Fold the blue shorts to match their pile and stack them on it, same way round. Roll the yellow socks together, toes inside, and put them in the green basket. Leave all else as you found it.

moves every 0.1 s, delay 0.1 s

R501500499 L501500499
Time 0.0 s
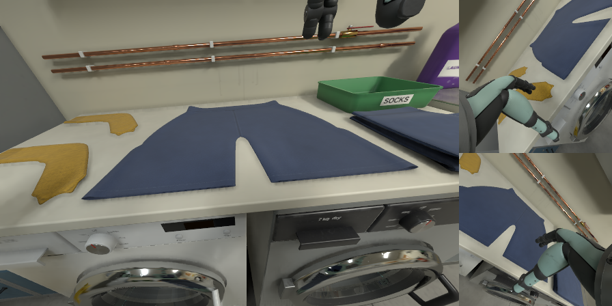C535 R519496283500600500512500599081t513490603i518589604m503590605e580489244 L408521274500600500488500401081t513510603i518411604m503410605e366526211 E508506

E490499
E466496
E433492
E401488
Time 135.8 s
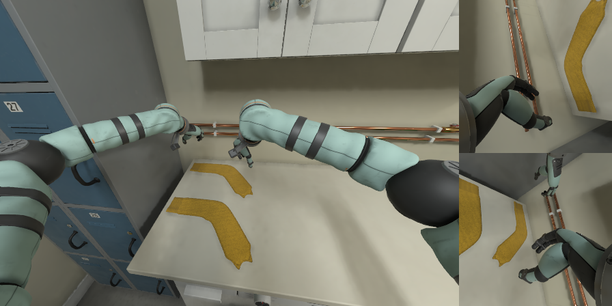C531 R512572360523597511457500590047t513509604i518569605m504569605e569541287 L457573403465577554415499447047t513490604i518431605m503431605e408538308 E515524

R503503508 L498502519501500499500
R502501504 L499501510
hold
hold
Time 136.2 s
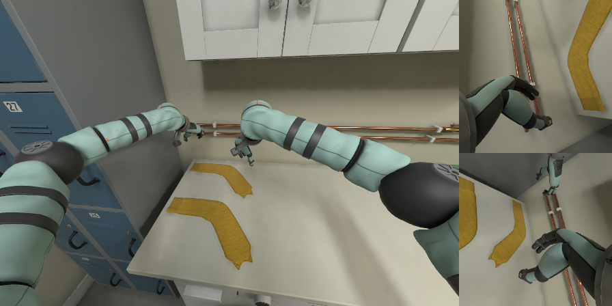C531 R513573362523597511457500590047t513509604i518569605m504569605e568542287 L456573407466577554415500447047t513490604i518431605m503431605e412540310 E515524

hold
R501501499
R501505499e500507502 L501505499e501508502
R501512500e501517504 L501512500e499520504
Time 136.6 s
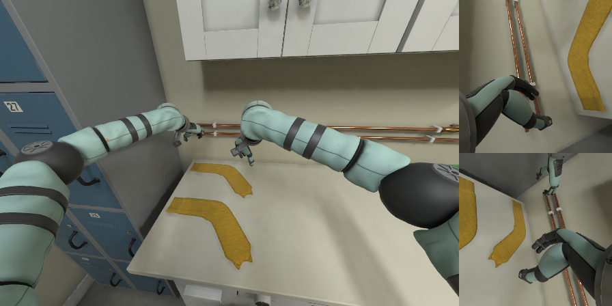C531 R513574361523597511457500590047t513509604i518569605m504569605e568543287 L456574407466577554416500447047t513490604i518431605m503431605e412541310 E515524

R500519500e502524507 L501519500499500500500e498528506
R500524500499500500500e503529508 L500525500e496533506
R501525500e504530508 L500526500e495534506
R501522499e505527508 L500522499e496530505
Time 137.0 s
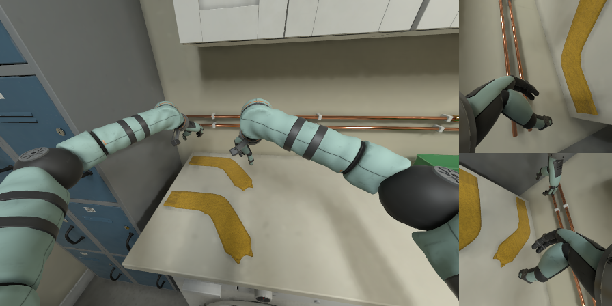C534 R512574357523597510457501590047t513509604i518569605m504569605e568546286 L455575402466577553416500446047t513490604i518431605m503431605e408545308 E515524

R500521498e505526508 L500520498e496528505
R500520498e504525508 L501519499e497528506
R501519499e504524508 L501520499e497527506
R501517499e504522508 L500518499e497524505
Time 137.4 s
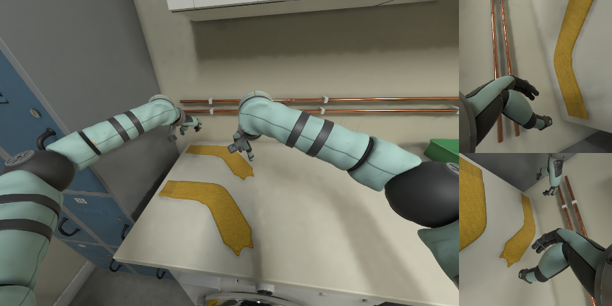C536 R510573351523597510457501590047t513509604i518569605m504569605e569546283 L453573396466577553416500446047t513490604i518431605m503431605e404546303 E515524

R500518499e504522508 L500517499e497524505
R500518499e504522508 L500517498e497525506
R500518499e504522509 L500517498e497526506
R501518498e505522509 L500517499e497527506
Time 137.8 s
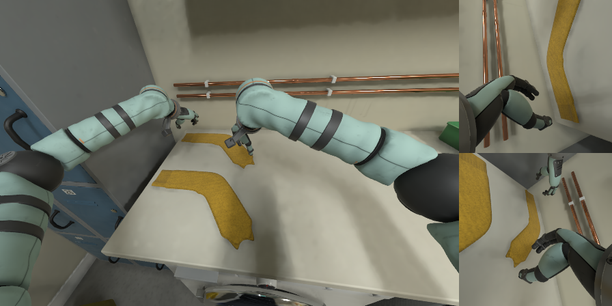C539 R508569345523597510457501590047t513509604i518569605m504569605e569544281 L451569389465577553416500446047t513490604i518431605m503431605e401546299 E515524

R500517497e505522509 L500517499e497528506
R500513498e504519509 L501513497e497527506
R500507498501500500500e503514508 L500506497501500500500e498523506
R500501497 L499499497e499513503
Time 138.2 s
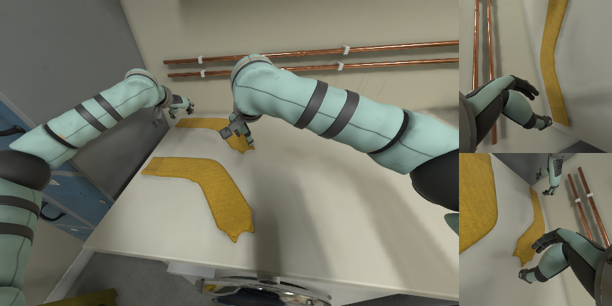C542 R505562337523597511456500590047t513509604i518569605m504569605e569539278 L448562381465577554416500446047t513490604i518431605m503431605e397544293 E515524

R500497497 L500497497
R500498497
hold
hold
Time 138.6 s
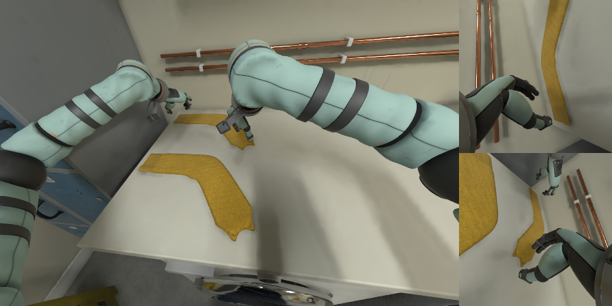C542 R505561336523597512456500590047t513509604i518569605m504569605e569538278 L448561381465577554416500446047t513490604i518431605m503431605e396544293 E515524

R501506507 L501505507
R500509514 L501508512
R500511519 L502511516
R500512522 L502512519
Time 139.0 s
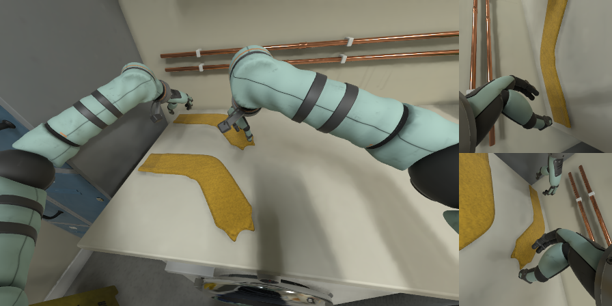C543 R505564343523597511456500590047t513509604i518569605m504569605e566540278 L448565387465577554416500446047t513490604i518431605m503431605e400546295 E515524

R500513524 L502513520
R500513523 L501513520
R500512520 L501511517501500501500
R500509516 L501508513
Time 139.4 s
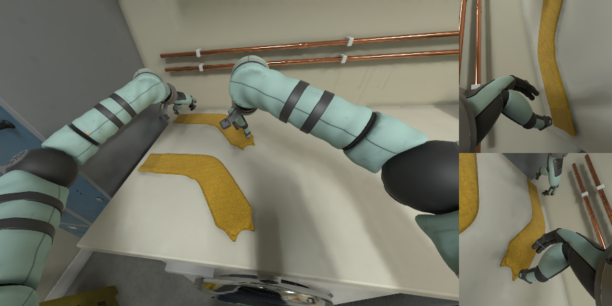C543 R505570353523597511456501590047t513509604i518569605m504569605e559543279 L449570396465577554416500446047t513490604i518431605m503431605e407550299 E515524

R500505508 L501504507
L501501501
hold
hold
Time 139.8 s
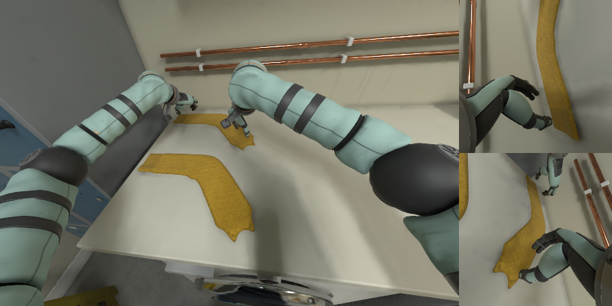C543 R505570355523597511456500590047t513509604i518569605m504569605e557544279 L449570397465576554416500446047t513490604i518431605m503431605e408550300 E515524

hold
hold
R501500499
R501500500
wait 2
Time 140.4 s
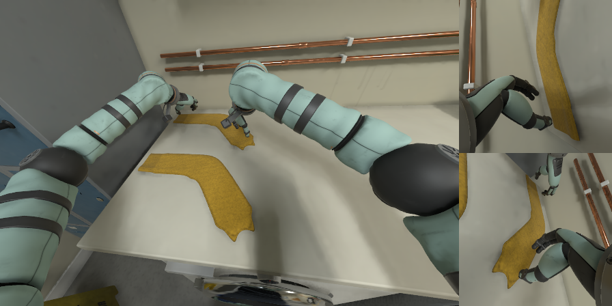C543 R505570355523597511456500590047t513509604i518569605m504569605e557544279 L449570397465576554416500446047t513490604i518431605m503431605e408550300 E515524

hold
Le500494501
L501500499e498484499
Le499478499
Le500476498
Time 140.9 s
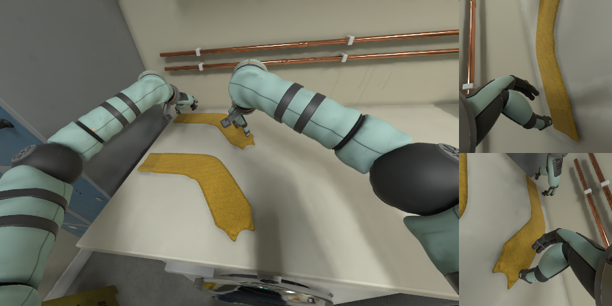C543 R505570355523597511456500590047t513509604i518569605m504569605e557543279 L449570397465576554416500446047t513490604i518431605m503431605e407544299 E515524

Le502477499
Le504477499
Le505478499
Le507479500
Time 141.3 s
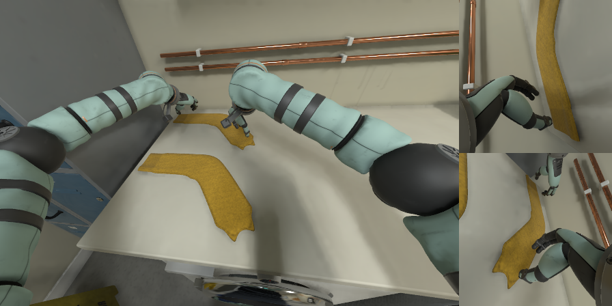C543 R505570355523597511456500590047t513509604i518569605m504569605e557543279 L449570397465576554416500446047t513490604i518431605m503431605e408533299 E515524

L501500498e508478498
Le510478499
Le511480500
Re499500500 Le513483500
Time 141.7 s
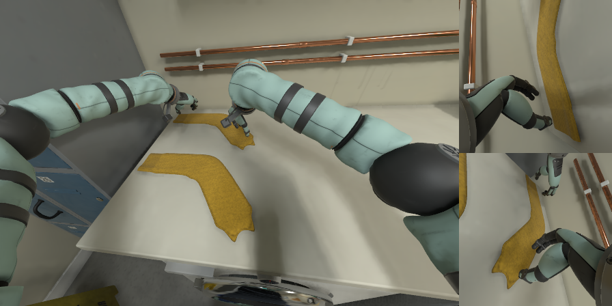C543 R505570355523597511456500590047t513509604i518569605m504569605e557543279 L449570397465576554416500446047t513490604i518431605m503431605e412524298 E515524

Le510488500
hold
hold
hold
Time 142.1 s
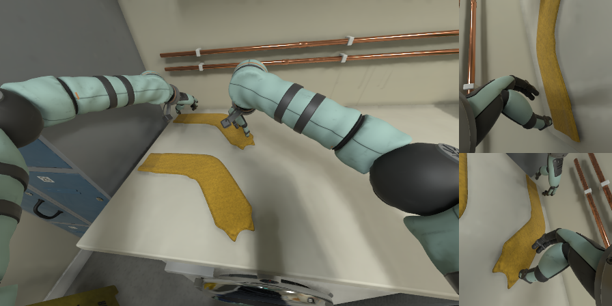C543 R505570355523597511456500590047t513509604i518569605m504569605e557543279 L449570397465576554416500446047t513490604i518431605m503431605e414520297 E515524

L500500498
R500501498 L500501499
R500505499 L499505499500500499500
R500508500 L499508500501500498500
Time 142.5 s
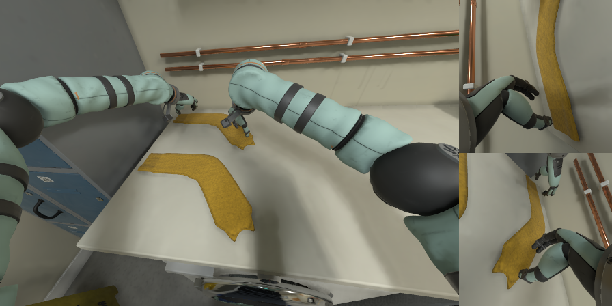C543 R505571355523597511456500590047t513509604i518569605m504569605e557544279 L449571397465576554416500446047t513490604i518431605m503431605e413521297 E515524

R500510500501500501500 L499510501502500497500
R500511499 L498512500502500497500
R500510499501500500500 L498512500502500498500
R500508500501500500500 L499510500501500498500
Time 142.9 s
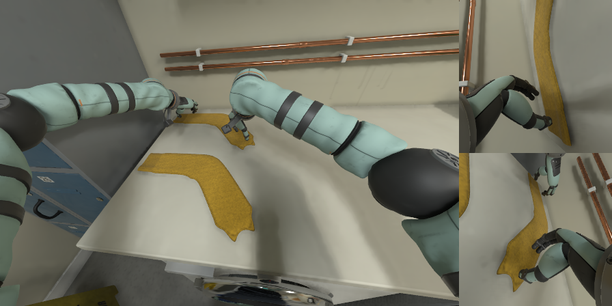C543 R505575355523597512456499590047t513509604i518569605m504569605e558547279 L448575398468577556416505445047t513490604i518431605m503431605e412523298 E515524

R500505499
hold
hold
hold
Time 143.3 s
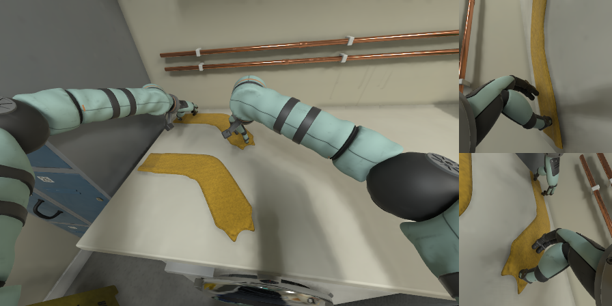C543 R504577356523597513456498590047t513509604i518569605m504569605e558548279 L448577398469577556416506445047t513490604i518431605m503431605e412524298 E515524

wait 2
R500501499 L501501498
R500502499
R501503499 L500501499
R501503499
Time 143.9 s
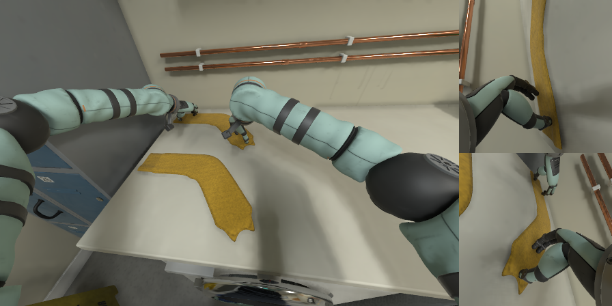C543 R504578356523597513456498590047t513509604i518569605m504569605e558548279 L447578398469577556416506446047t513490604i518431605m503431605e412524298 E515524

hold
R500502498 L501500498
L501501498
R501502499
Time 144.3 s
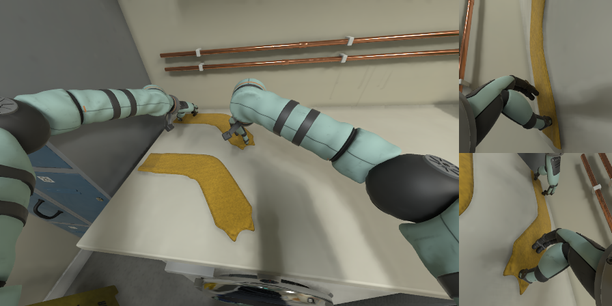C543 R504578356523597513456498590047t513509604i517569605m504569605e558548279 L448578398469577556416506446047t513490604i518431605m503431605e412524298 E515524

L500501499
hold
hold
Rt499501500 L501501499
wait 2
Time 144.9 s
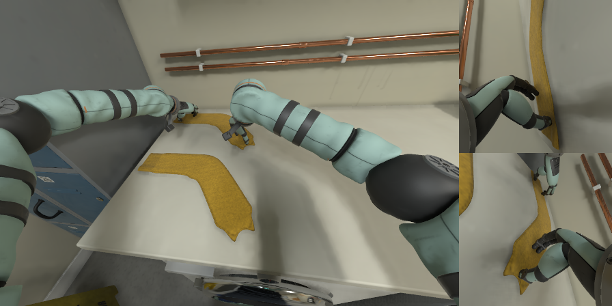C543 R504578356522597513456498590046t512510604i517569605m504569605e558549280 L448579398469577556416506446047t512490604i518431605m503431605e413525298 E515524

hold
R500502500t501506500i500496500m500498500 Lt500499500i500501500
Rt501519497i500488499m500494499 L501501500t501484498i499510499m500505499
R500502501t503532492i500479496m500489498 L502501500t502470493i499519497m500510498
R499502501t504536486i500474493m500486496 L503501500t504461487i499526494m500514497
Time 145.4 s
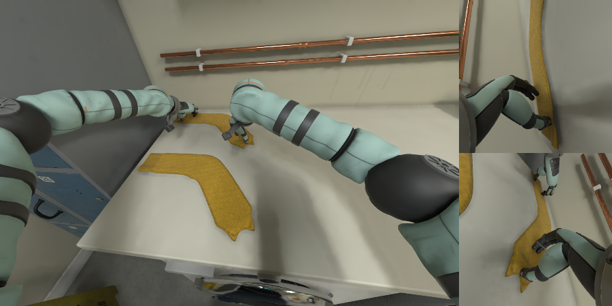C543 R504578356522597513456498590032t513520604i517564605m504565605e557548280 L448579399469577556416506446038t512484604i517435605m503433605e413525299 E515524

R499502501t503525490i500480494m500487497 L503500500t504468487i500523493m500515497
R500501501t501508498i500491498m500491499 L502500500501500500500t502486495i500513497
R500501501t500505499i499492498m500496500 L502500500t501493498i500509498m500505500
R500502501t499496502i499499500m500501501 L502501500t500504502i500502500m500498502
